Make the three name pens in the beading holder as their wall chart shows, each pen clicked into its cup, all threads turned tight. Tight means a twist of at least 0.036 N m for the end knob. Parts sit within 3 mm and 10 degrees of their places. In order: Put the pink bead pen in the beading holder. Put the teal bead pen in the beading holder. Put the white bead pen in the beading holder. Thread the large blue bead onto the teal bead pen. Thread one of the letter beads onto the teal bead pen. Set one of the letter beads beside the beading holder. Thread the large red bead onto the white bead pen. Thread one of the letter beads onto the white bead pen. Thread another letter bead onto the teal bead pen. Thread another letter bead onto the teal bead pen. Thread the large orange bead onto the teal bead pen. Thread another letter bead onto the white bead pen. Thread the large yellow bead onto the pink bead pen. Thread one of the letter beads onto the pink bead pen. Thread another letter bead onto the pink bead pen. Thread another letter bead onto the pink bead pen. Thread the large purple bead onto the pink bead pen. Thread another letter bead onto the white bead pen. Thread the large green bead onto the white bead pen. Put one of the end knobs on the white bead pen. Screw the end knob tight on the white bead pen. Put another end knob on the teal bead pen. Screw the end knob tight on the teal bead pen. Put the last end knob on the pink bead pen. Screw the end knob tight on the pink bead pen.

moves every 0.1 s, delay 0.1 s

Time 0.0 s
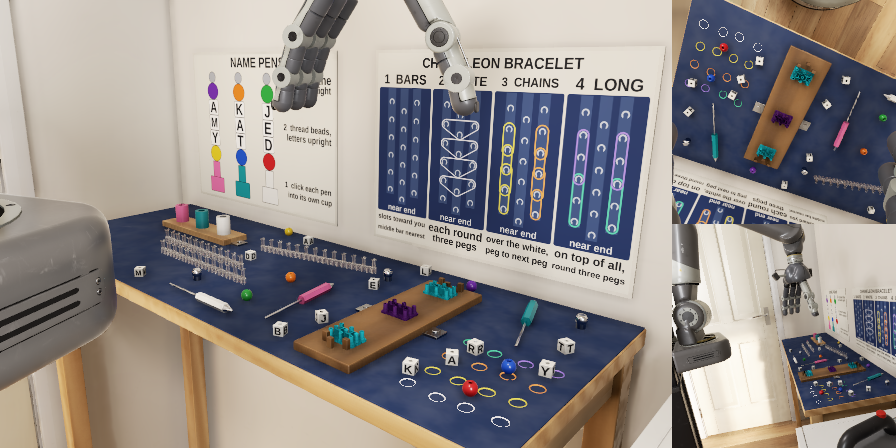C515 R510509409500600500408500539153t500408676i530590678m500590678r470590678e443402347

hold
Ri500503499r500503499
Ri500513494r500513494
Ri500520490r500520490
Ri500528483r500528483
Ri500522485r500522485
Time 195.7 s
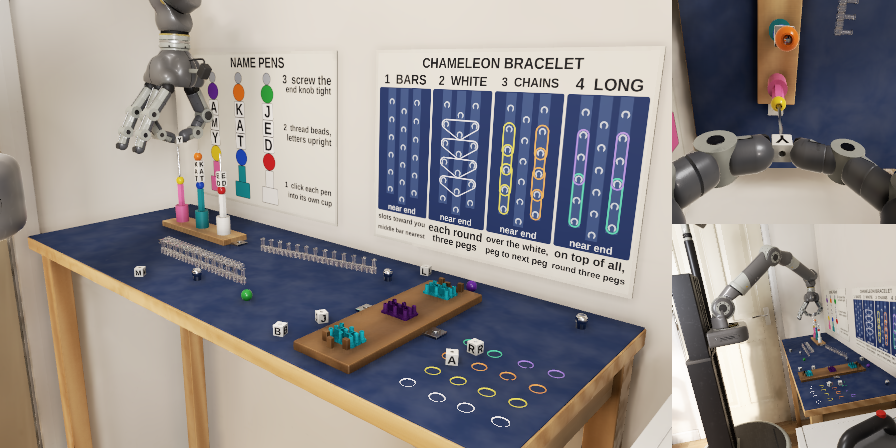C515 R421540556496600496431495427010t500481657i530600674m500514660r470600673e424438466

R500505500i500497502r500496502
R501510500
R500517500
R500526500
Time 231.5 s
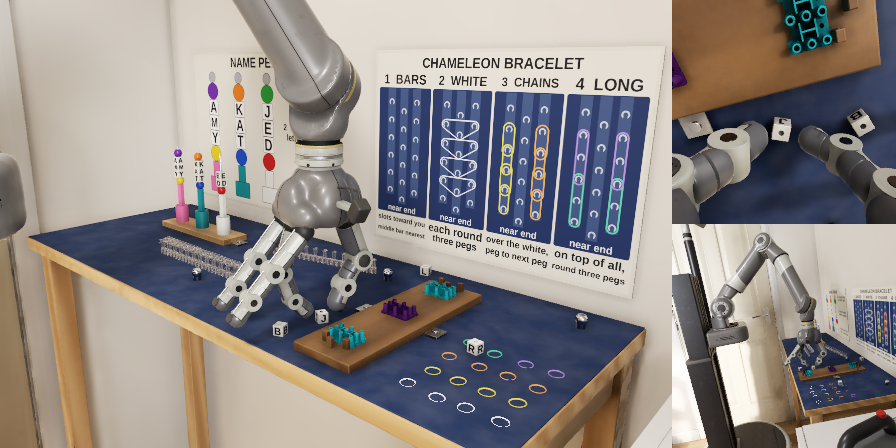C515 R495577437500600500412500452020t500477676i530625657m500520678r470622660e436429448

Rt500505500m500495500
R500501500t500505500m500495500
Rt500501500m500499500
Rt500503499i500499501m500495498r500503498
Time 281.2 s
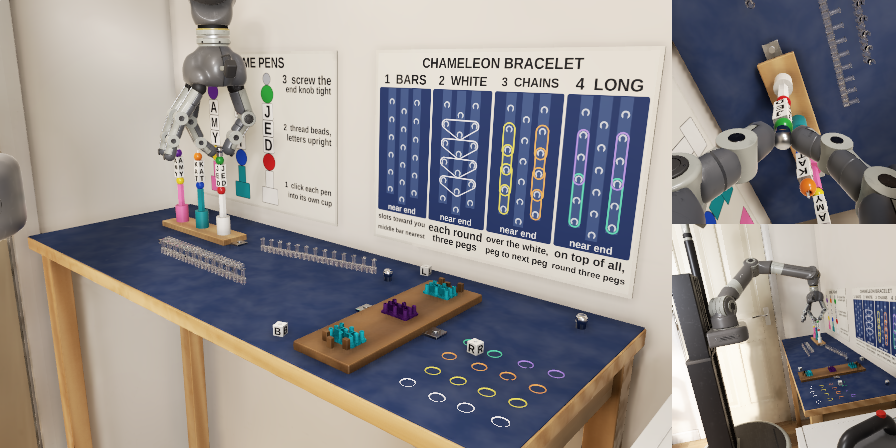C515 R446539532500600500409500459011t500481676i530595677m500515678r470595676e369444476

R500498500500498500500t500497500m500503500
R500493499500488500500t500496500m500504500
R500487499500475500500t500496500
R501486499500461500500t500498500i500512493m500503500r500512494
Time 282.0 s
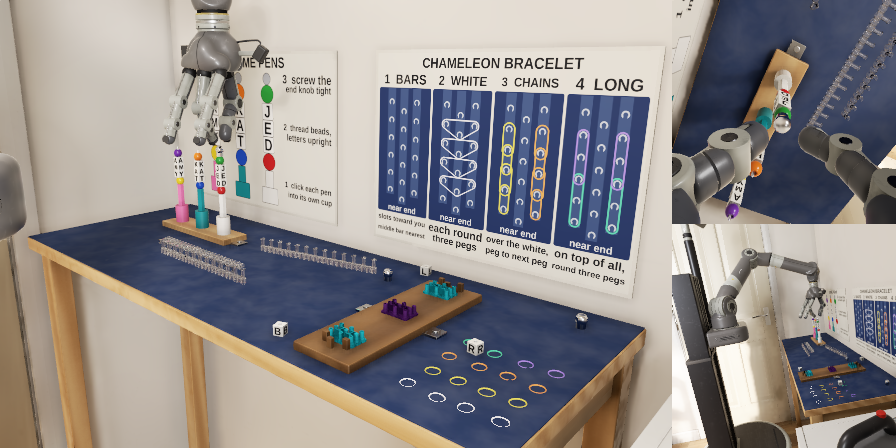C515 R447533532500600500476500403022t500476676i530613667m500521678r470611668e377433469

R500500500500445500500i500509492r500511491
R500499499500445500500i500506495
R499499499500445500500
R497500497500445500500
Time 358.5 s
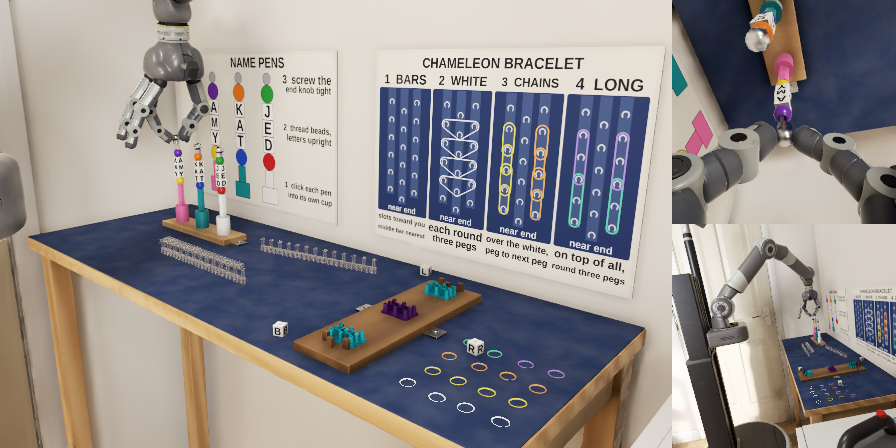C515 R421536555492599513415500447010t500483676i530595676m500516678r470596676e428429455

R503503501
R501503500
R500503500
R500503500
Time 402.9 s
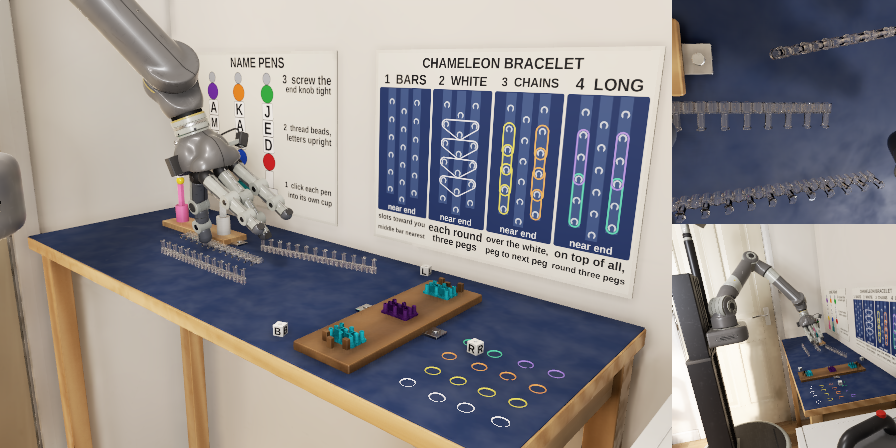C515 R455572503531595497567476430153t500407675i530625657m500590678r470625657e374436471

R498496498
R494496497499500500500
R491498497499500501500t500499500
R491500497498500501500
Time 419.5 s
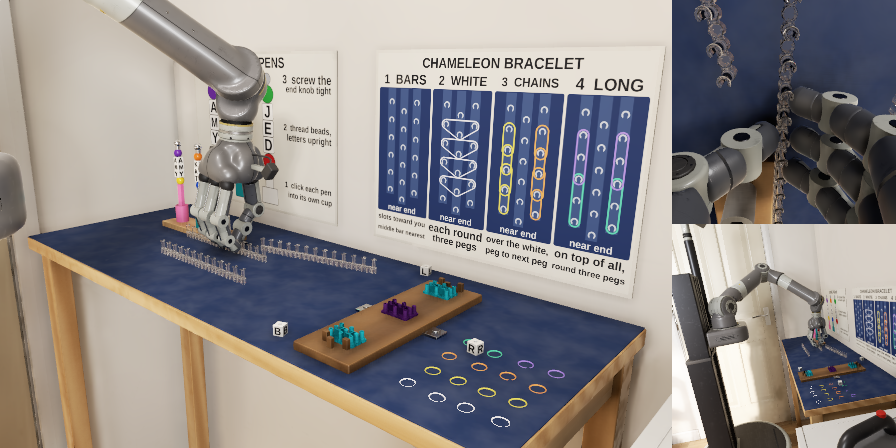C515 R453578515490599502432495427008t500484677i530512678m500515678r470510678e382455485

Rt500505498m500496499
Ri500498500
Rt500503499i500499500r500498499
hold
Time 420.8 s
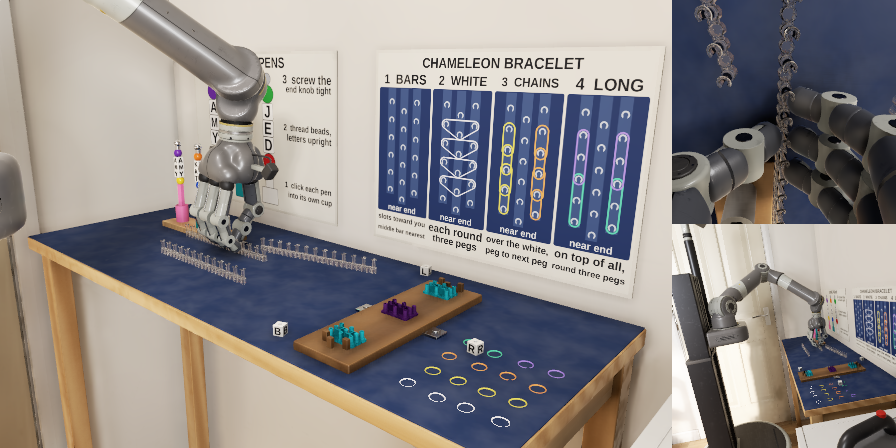C515 R453578515490599502432495427004t500486676i530511678m500513678r470511678e382455485

R496499496
R495500494t500505498
R494500493m500496499
R494499494r500497499
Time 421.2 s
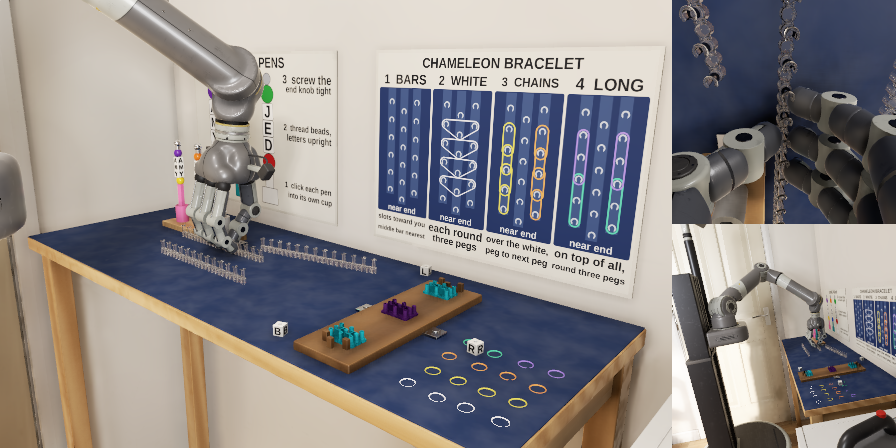C515 R451578513490599502432495427004t500486676i530511678m500513678r470511678e381454484

R494500494
R495500495
R495500495
R496500496
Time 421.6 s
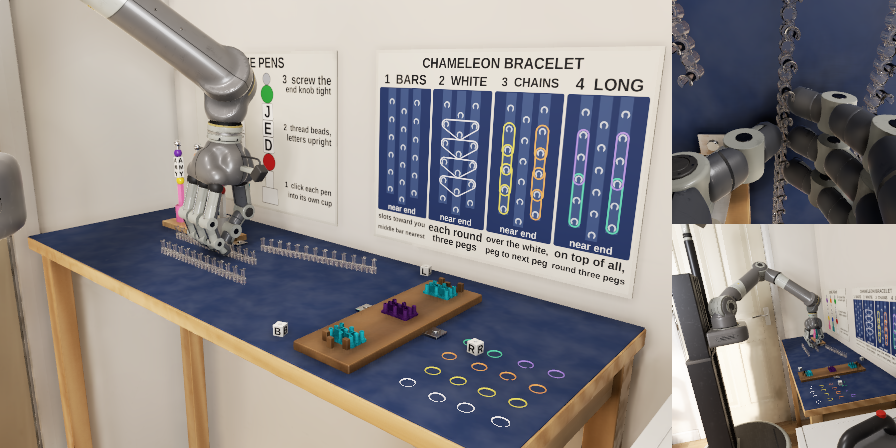C515 R448578510490599503432495427003t500486676i530511678m500513678r470511678e379452483

hold
hold
hold
Rt500502499i500499500m500498499r500499500
R500501500t500501500i500499500m500499500r500499500
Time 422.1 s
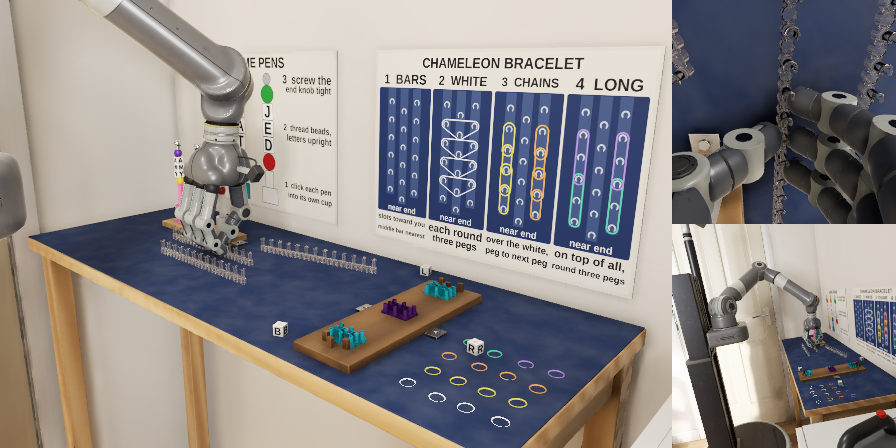C515 R447578509490599502432495427003t500486676i530511678m500513678r470511678e378451482

Rt500498500i500502500m500502500r500502500
Rt500497500i500503500m500503500r500503500
Rt500496500i500505500m500504500r500505500
Rt500492500i500507500m500507500r500507500
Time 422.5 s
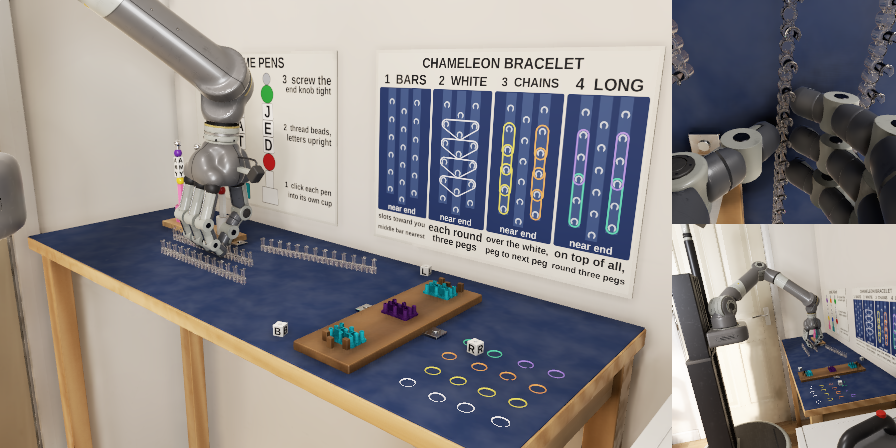C515 R447578509490599502432495427008t500484676i530513678m500515678r470513678e378452483

Rt500494500i500506500m500505500r500506500
hold
hold
Ri500501500r500501500
Rr500501500
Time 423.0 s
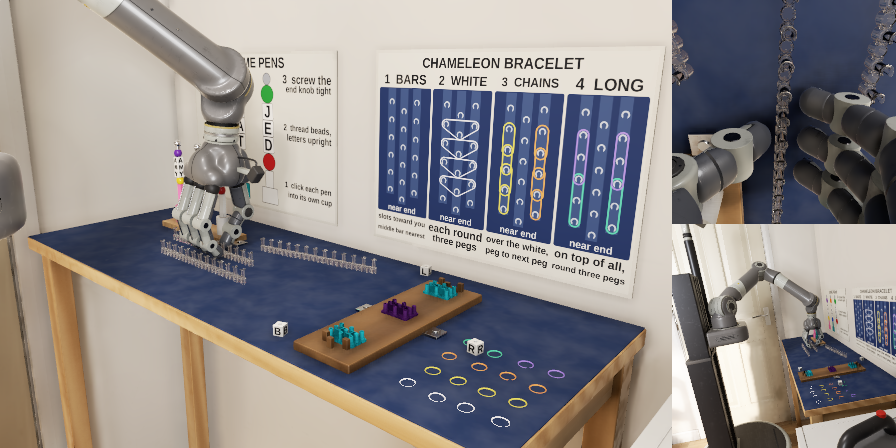C515 R447578509490599502432495427020t500478676i530520678m500520678r470520678e378452483

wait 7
R500498499
R500496499
R500493500
R500490500
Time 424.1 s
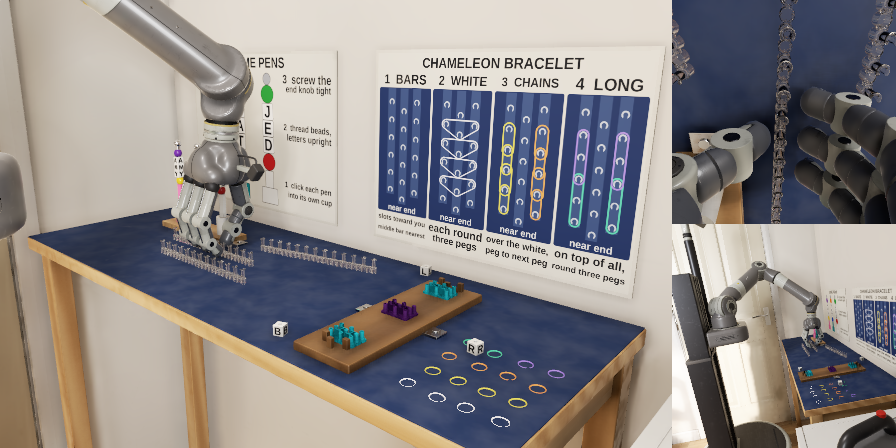C515 R447577509490599502432495427020t500478676i530520678m500520678r470520678e378451482

R500485499
R499481497
R497478494
R495474491
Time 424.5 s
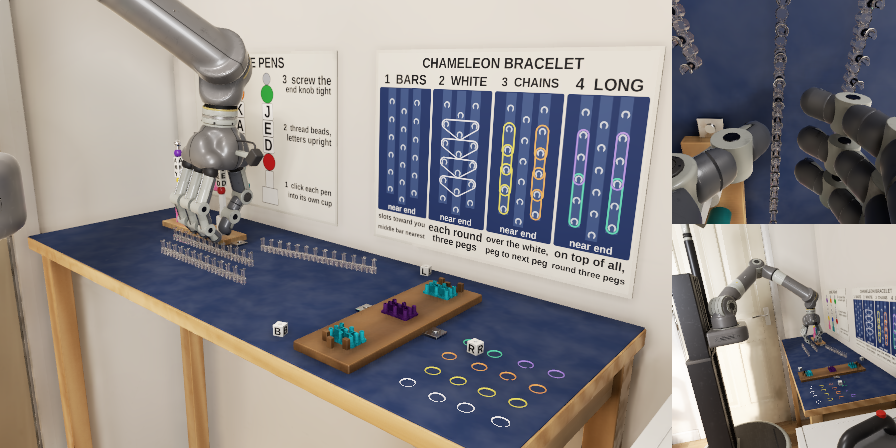C515 R447570508490599503432495427020t500478676i530520678m500520678r470520678e377447480

R492471485499500499500
R488470479499500497500
R485470476499500497500
R484471474499500497500
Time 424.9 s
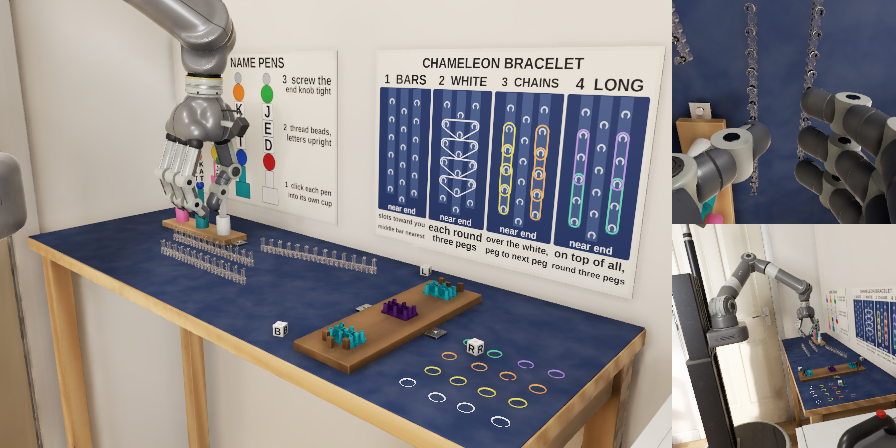C515 R443557501493600503432497427020t500478676i530520678m500520678r470520678e371437471

R484472474498500497500e473481471
R483472474498500497500
R485475477498499497500
R490481482498499498500
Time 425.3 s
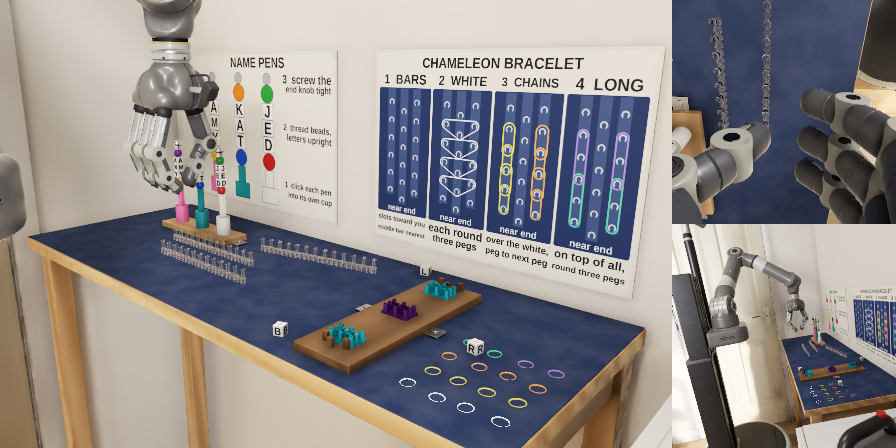C515 R436544489498600502432500427020t500478676i530520678m500520678r470520678e359427457

R495489489499500499500
R498496496
R500499500499500500500
R500500500
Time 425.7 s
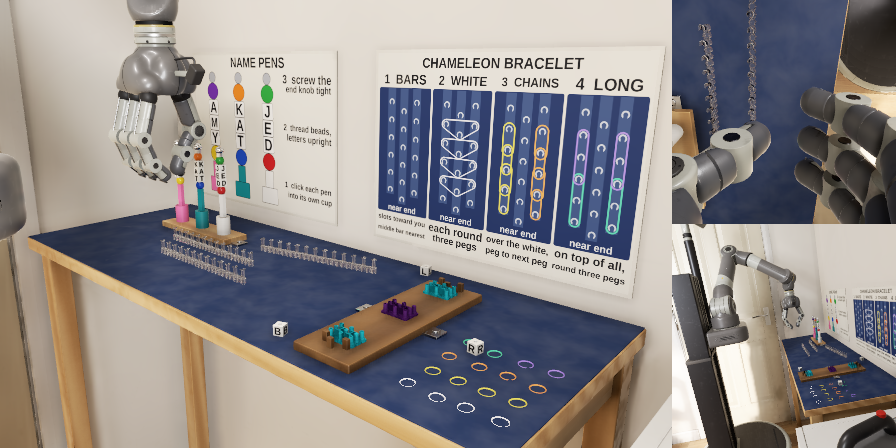C515 R434540485500600501432501427020t500478676i530520678m500520678r470520678e355423450

R500500500
Rt500491500i500509500m500509500r500509500
Rt500483500i500517500m500517500r500517500
Rt500476500i500521501m500524500r500520501
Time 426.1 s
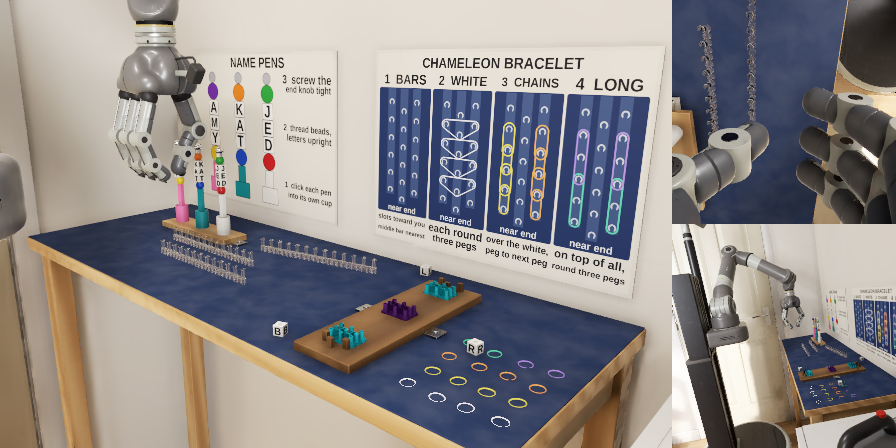C515 R434540485500600500432500427027t500474676i530524678m500524678r470524678e355424450

Rt500472500i500523501m500527500r500523501
Rt500471499i500527500m500527500r500527500
Rt500470499i500530499m500528499r500530499
Rt500474499i500530499m500527499r500530499
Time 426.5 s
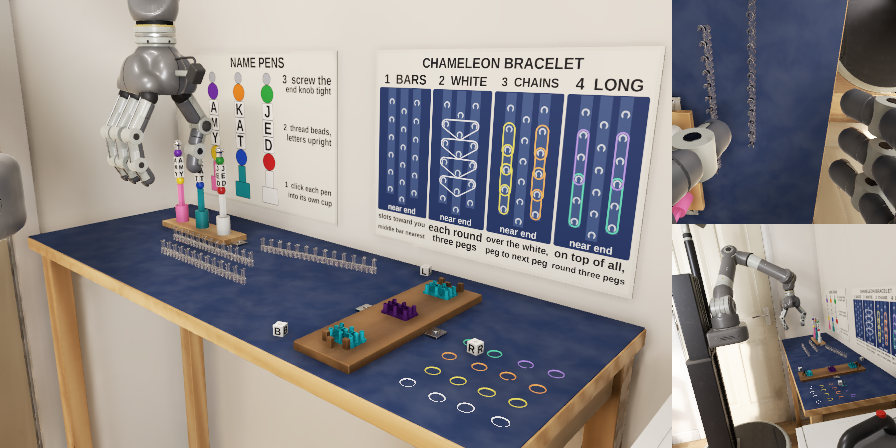C515 R434540485500600500432500427089t500444676i530554679m500556679r470554679e355424450

Rt500470499i500524500m500522500r500524500
Rt500476499i500518500m500517500r500518500
Rt500485500
Ri500508499m500507499r500508499
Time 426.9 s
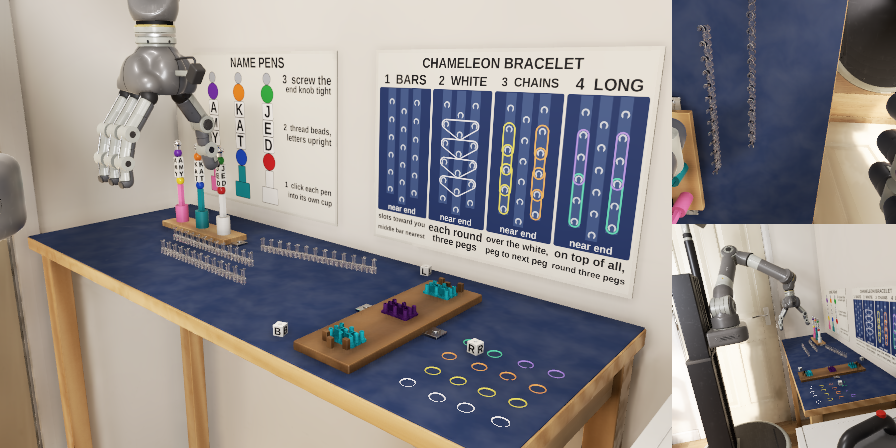C515 R434540485500600500432500427150t500412676i530584679m500584679r470584679e355424450

Rt500498500m500505499
Rt500499500m500504500
Ri500501500
Rt500499500
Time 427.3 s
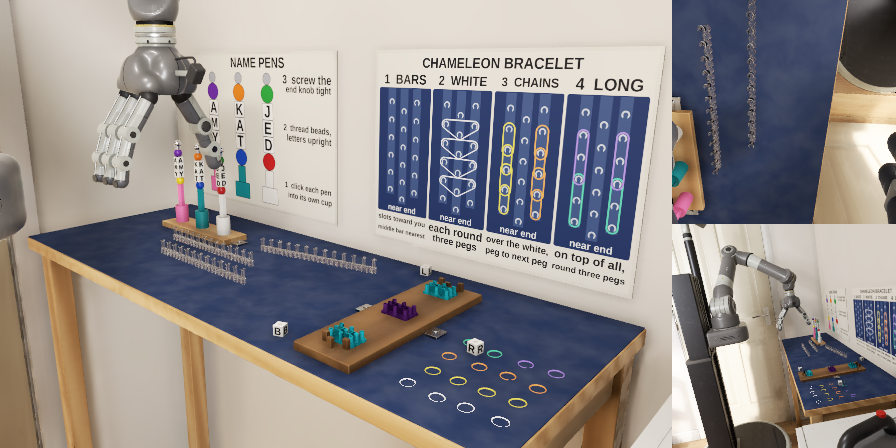C515 R434540485500600500432500427153t500408676i530590678m500591678r470590678e355424450

hold
hold
hold
hold
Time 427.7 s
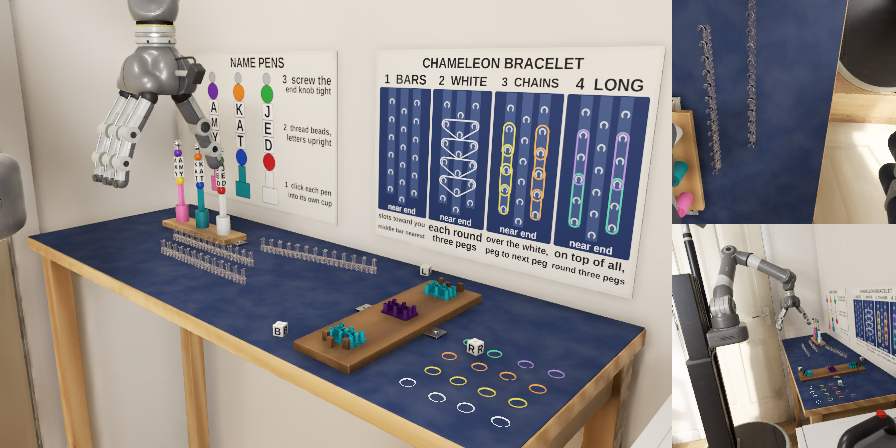C515 R434540485500600500432500427153t500407676i530591678m500591678r470590678e355424450

hold
hold
hold
hold
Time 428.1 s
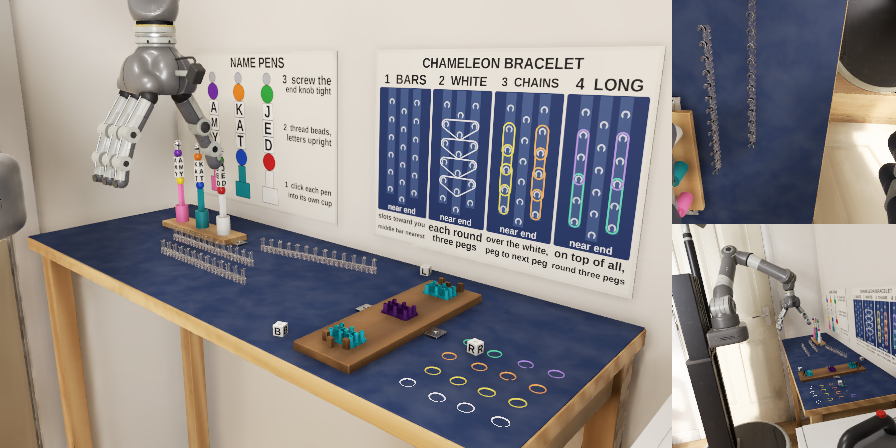C515 R434540485500600500432500427153t500407676i530591678m500591678r470590678e355424450

done
